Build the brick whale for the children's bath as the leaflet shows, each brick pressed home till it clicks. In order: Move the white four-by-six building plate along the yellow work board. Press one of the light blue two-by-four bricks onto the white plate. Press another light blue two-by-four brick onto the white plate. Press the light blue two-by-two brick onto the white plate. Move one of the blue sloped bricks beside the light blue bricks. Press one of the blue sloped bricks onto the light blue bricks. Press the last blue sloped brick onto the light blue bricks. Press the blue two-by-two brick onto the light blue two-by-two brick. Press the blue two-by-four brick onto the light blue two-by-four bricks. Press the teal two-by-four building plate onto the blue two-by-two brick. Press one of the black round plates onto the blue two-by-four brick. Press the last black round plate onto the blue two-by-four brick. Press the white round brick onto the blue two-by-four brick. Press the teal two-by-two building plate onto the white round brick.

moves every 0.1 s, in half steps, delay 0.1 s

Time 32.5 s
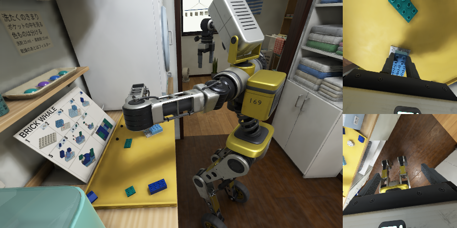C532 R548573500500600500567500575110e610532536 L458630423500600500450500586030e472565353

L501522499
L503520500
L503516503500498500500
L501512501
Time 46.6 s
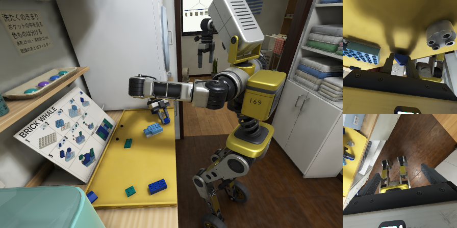C532 R548573500500600500567500575110e610532536 L484638445534582454580500560031e464564404

L500502500
hold
L500500500500500500513
hold
hold
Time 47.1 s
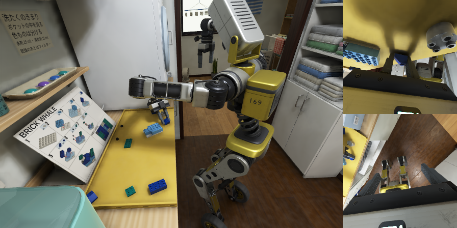C532 R548573500500600500567500575110e610532536 L484639445534582454580500560039e464564404

hold
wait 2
L499500501
L496492504
L493482510
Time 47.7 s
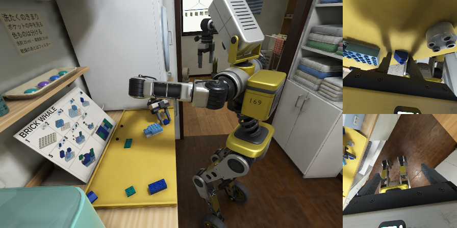C532 R548573500500600500567500575110e610532536 L484638445534582454580501560044e464564405

L490466513
L489456514
L493466510
L499484504
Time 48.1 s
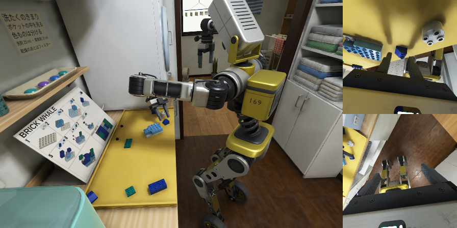C532 R548573500500600500567500575110e610532536 L483633447534582454580500560044e464562405

L500494500
hold
hold
hold
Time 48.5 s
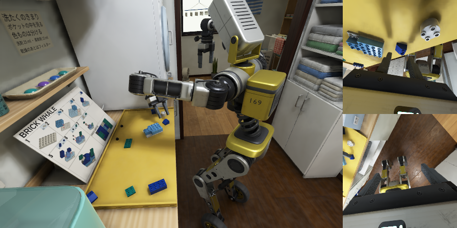C532 R548573500500600500567500575110e610532536 L482629448534582454580500560044e464561405

L493496485507488504500e495486468
L482492466514472511500
L466492437519448521500
L453498413520426528500
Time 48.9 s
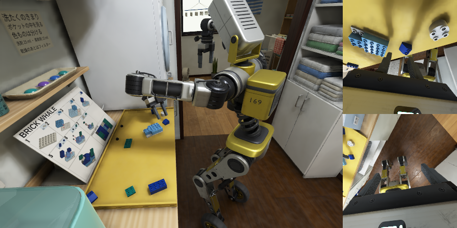C532 R548573501500600500567500575110e610531536 L480629445535585461574500567044e463558398

L446500400520416534500
L446500398516414538500
L446500400508414538500
L446500400501414537500
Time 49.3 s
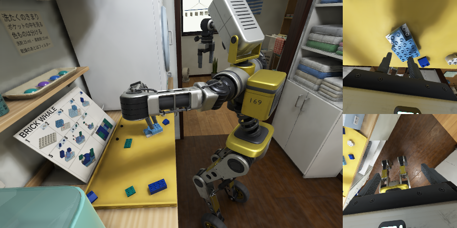C532 R548573500500600500567500575110e610531536 L468628422522597496516500599044e469560359

L445500399495414531500
L445498399493412521500
L445500399493412513500
L443500398493414507500e553540457
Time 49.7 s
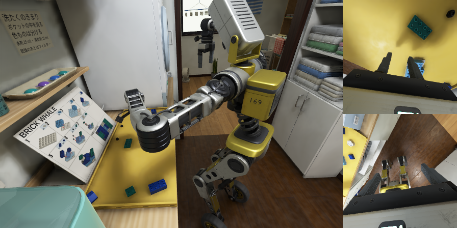C532 R548573500500600500567500575110e610531536 L456628401502600502453500588044e484570336

L443500398496414501500e543540470
L445500399499414501500e536530477
L445502399499414501500e528516483
L446500398499414499500e520512488
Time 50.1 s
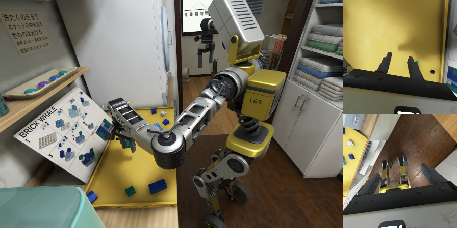C532 R548573500500600500567500575110e610531536 L444628379500600500409500542044e494578329

L445498399500414500500e511510494
L445500402499414501500e504506499
L445500402499414501500
L443500400497414500500
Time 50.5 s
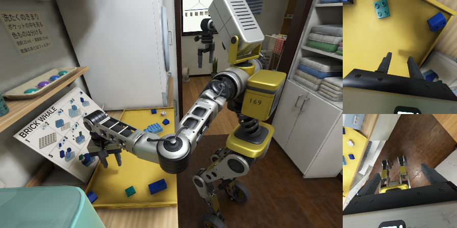C532 R548573500500600500567500575110e610532536 L432628358500600501402500479044e497580327

L445500399499414499500
L448500405499418501500
L458504429499438501500
L472510457499462501500
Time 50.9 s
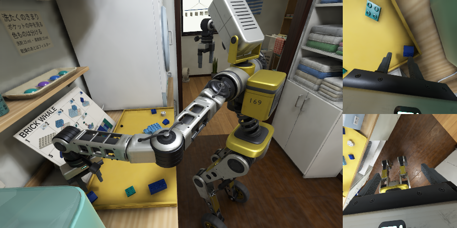C532 R548573500500600500567500575110e610532536 L421629337501600501433501426044e493577329

L486512480499484501500
L494512494499496501500
L497510500
L499506501
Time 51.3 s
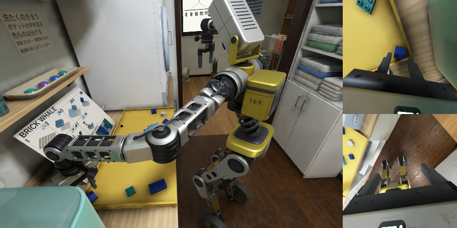C532 R548573500500600500567500575110e610532536 L418631333500600500442500419044e490575331

hold
hold
hold
L501512501
L503522500
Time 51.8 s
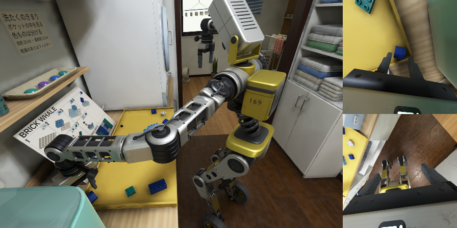C532 R548573500500600500567500575110e610532536 L418632333500600500442500419044e490574331

L503524500e503510500
L501520499
L500512500
L500506500
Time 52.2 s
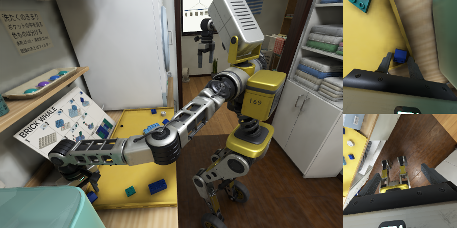C532 R548573500500600500567500575110e610532536 L419637333500600500442500419044e490576331

hold
L500500500500500500460
L500500500500500500460
L500500500500500500465
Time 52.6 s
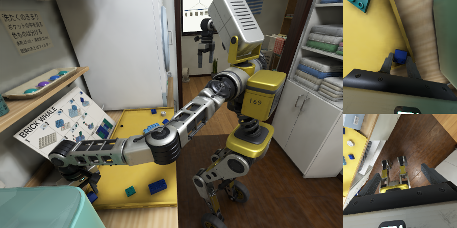C532 R548573500500600500567500575110e610532536 L419637333500600500442500419031e490576331

hold
L500498500
L500486500
L500470503
L509454517500510500500
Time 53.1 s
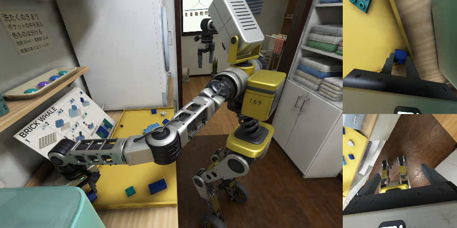C532 R548573500500600500567500575110e610532536 L419636333500600500442500419030e490576331

L519446535500522500500
L535462567500542500500
L550486595500560500500e525520485
L558500609501568499500e522518488
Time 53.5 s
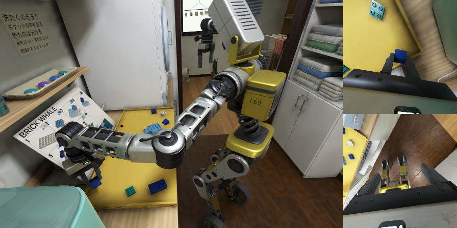C532 R548573500500600500567500575110e610532536 L424626344499600500425499434030e494577328

L560502611501568499500e511510494
L560502611500570497500e500500500
L561502612500570497500e494498503
L561502612501570499500
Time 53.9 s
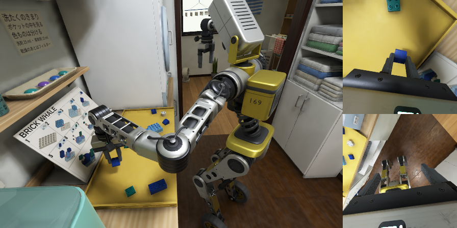C532 R548573500500600500567500575110e610532536 L437626367499600499402499480030e497580327

L560502614501570499500
L560502614503570497500
L561502612503570497500
L561502612501570499500
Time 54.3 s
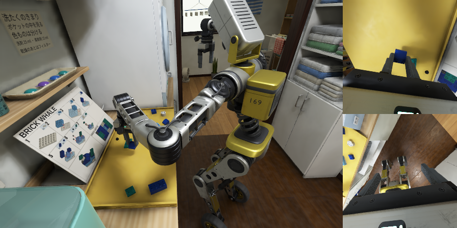C532 R548573500500600500567500575110e610531536 L450626391499600500405499531030e491575330

L560502614500570497500
L560502614500570497500
L558502607501566499500e439448583
L544502581501550499500
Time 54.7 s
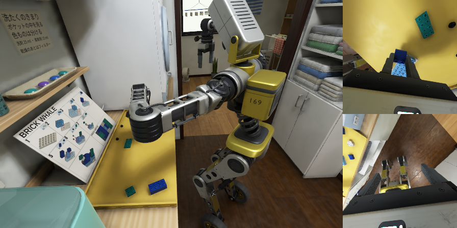C532 R548573500500600500567500575110e610531536 L463626414500600499433500574030e479566342

L526502550501532499500
L513508524501516499500
L503512508
L500510500
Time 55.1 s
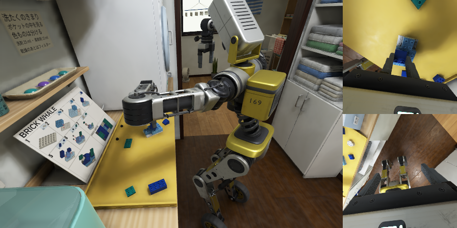C532 R548573500500600500567500575110e610532536 L468627424500600500449500586030e472560353

L500506500
hold
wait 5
L500502500
L500504500
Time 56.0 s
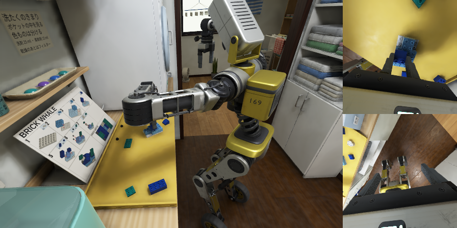C532 R548573500500600500567500575110e610532536 L468628424500600500450500586030e472560353

L500508500
L500510500
L500514500
L500516500
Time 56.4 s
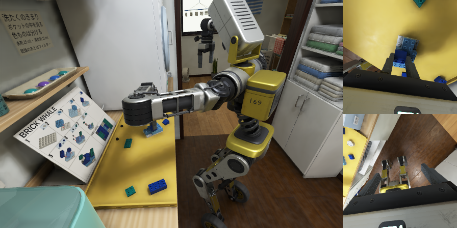C532 R548573500500600500567500575110e610532536 L468630424500600500450500586030e472561353

L500522500
L500524500
L500526500
hold
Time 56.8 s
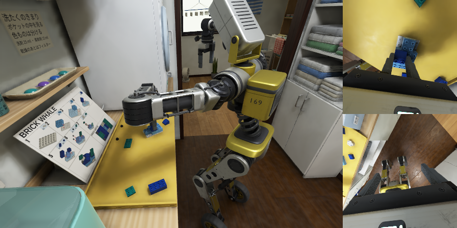C532 R549573500500600500567500575110e610532536 L468631424500600500450500586030e471561354

hold
L500516500
L500506500
L500502500
L500500500500500497510
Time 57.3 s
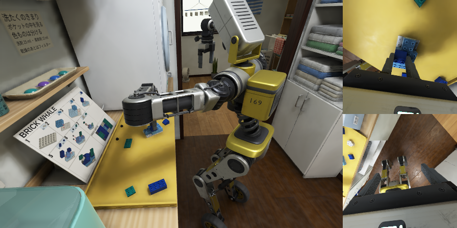C532 R548574500500600500567500575110e610532536 L468631424500600500450500586030e472561353

L500498500501500499509
L500500500500500500500
hold
L500498500
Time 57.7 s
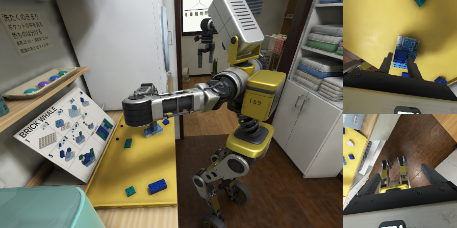C532 R548573500500600500567500575110e610532536 L468630424500600500449500586039e472561353

L500484500
L501470501500502500500
L504472507500512500500
L509482514500526500503
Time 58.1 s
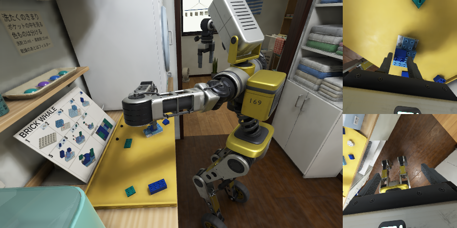C532 R548573500500600500567500575110e610532536 L468627424500600500450500587039e472561353

L517492528500550500500
L526498539500572500500
L530500543500582500500
L530502543500584500503
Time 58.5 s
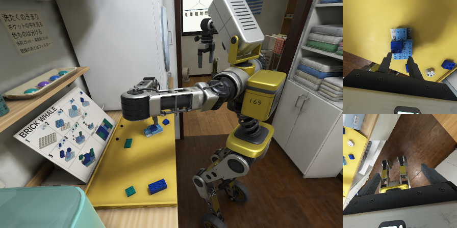C532 R548573500500600500567500575110e610532536 L472625429500600500483500598042e469558358

L529500545500584500500e484480551
L529500545501584499500
L529502545500584500500
L529506542500580500500
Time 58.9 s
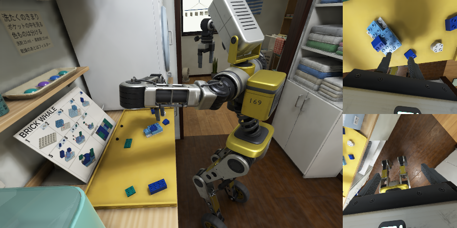C532 R548573501500600500567500575110e610532536 L478625439500600500544500590045e466555369

L522520532500560500500
L513532518501538499500
L506530508501518499500
L500520503e499500510
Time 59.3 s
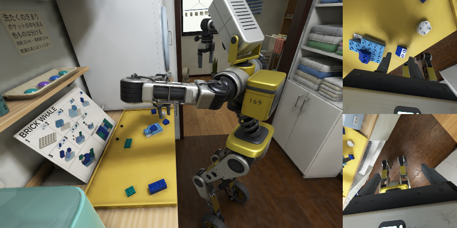C532 R548573501500600500567500575110e610532536 L483628445500600500578501563045e464556379

L500510500e500496503
L500504500
hold
hold
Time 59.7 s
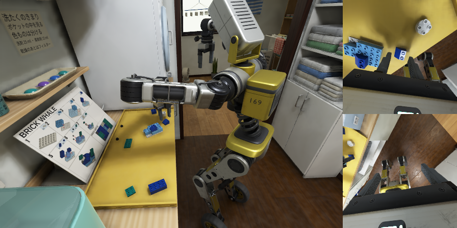C532 R548573500500600500567500575110e610532536 L483632446500600500581500559045e464556380

hold
L500516500
L500532500
L500534500
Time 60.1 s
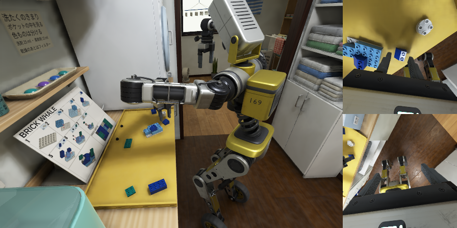C532 R548573500500600500567500575110e610532536 L483634446500600500580500559045e464557380

L501526499
L500516500
L500510500
hold
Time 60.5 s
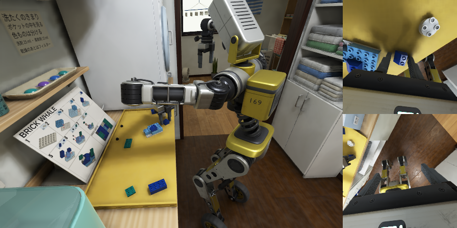C532 R548573500500600500567500575110e610532536 L483639446500600500580500559045e463559381

hold
L500500500500500500460
L500500500500500500460
L500500500500500500460
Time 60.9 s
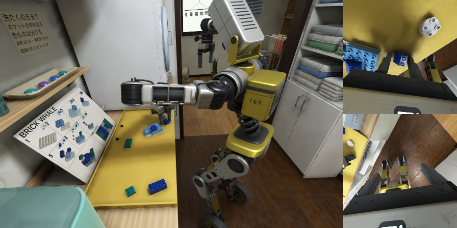C532 R548573500500600500567500575110e610532536 L483639446500600500580500559031e463560381

L500500500500500500490
L500498500500500500490
L500488500500500500490
L500476500
L500462500
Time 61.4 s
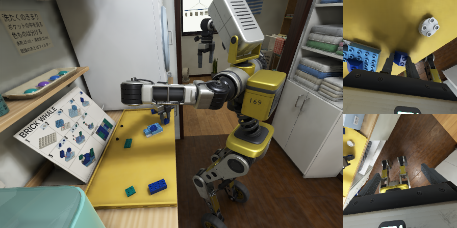C532 R548573500500600500567500575110e610532536 L483638446500600500580500559031e463559381

L499452499
L490442493500502500500
L480442483499504501500
L458464468499506501500e512488453
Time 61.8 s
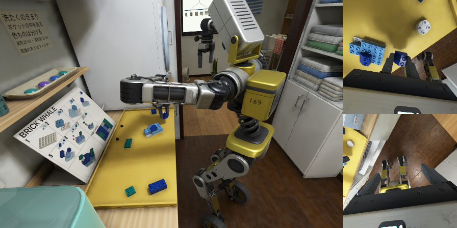C532 R548573501500600500567500575110e610532536 L482627445500600500581500558031e464556378

L440488453500508500500
L431500447499510499500
L434502447500510500500
L450502460500508500500
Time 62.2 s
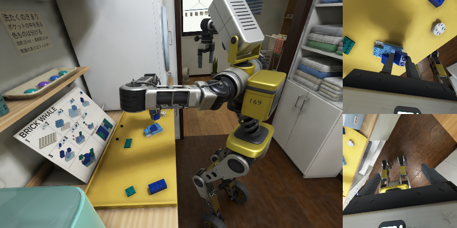C532 R548573500500600500567500575110e610532536 L469624435500600500585500553031e467556366

L468502475
L487508490499502501500
L496512499
L500510500
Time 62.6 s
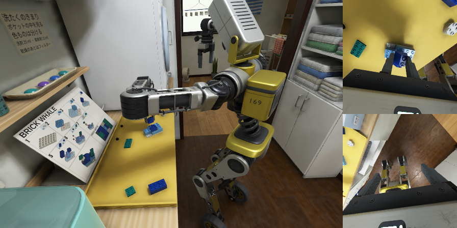C532 R548573500500600500567500575110e610532536 L463625431500600500586500551031e469559359

L500506500
hold
hold
hold
L500510500
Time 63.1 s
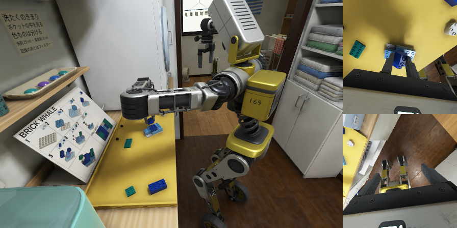C532 R548573500500600500567500575110e610532536 L463626431500600500586500551031e469559360

L501522499
L503526497500498500500
L503524497
L501518499
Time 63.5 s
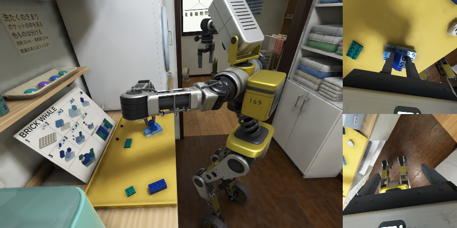C532 R548573500500600500567500575110e610532536 L464629430500600500586500551031e468561360

L500512500
L500512500
L500516500
L500522500
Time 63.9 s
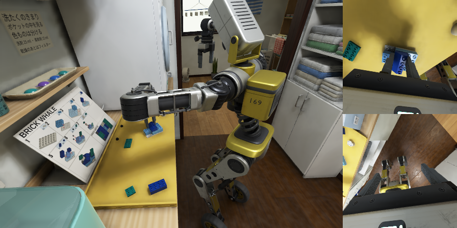C532 R548573500500600500567500575110e610532536 L464632430500600500586500551031e468561360

L500526500e497500506
hold
hold
hold
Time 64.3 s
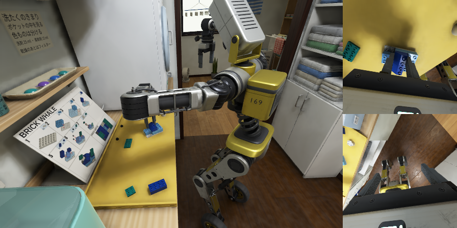C532 R549573500500600500567500575110e610531536 L464633430500600500586500551031e468561360

hold
L500516500
L500506500
L500502500
L500500500500500500510
